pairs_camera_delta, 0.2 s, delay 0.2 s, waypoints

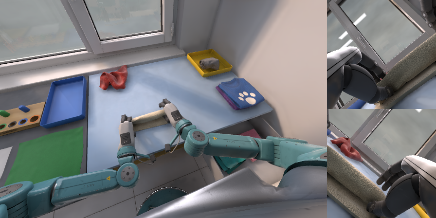R 2 14 558, -30 -1 95, -30 -95 -11, 39, tips 16 21 125, 21 77 126, 4 74 126. L -150 59 531, -18 -27 95, 18 94 30, 11, tips 16 -33 125, 21 -59 126, 4 -59 126. Base. Head -20 54. Camera 1204, 0 -58 -81

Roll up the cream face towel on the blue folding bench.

R: position x=+2 y=+3 z=-7 rotation rx=-16.9 ry=+6.0 rz=-4.2 grip=+26 thumb thumb_x=-1 thumb_y=-19 thumb_z=-1 index index_x=-1 index_y=+6 index_z=+0 middle middle_x=+0 middle_y=+9 middle_z=-1 | L: position x=-1 y=+0 z=+0 rotation rx=-0.6 ry=+0.2 rz=-0.1 grip=-10 thumb thumb_x=+0 thumb_y=-3 thumb_z=-1 index index_x=-1 index_y=+4 index_z=-2 middle middle_x=+1 middle_y=+3 middle_z=-2 | base forward=+0 left=+0 turn_left=+0.0 | head pan=+0.5 tilt=-0.3
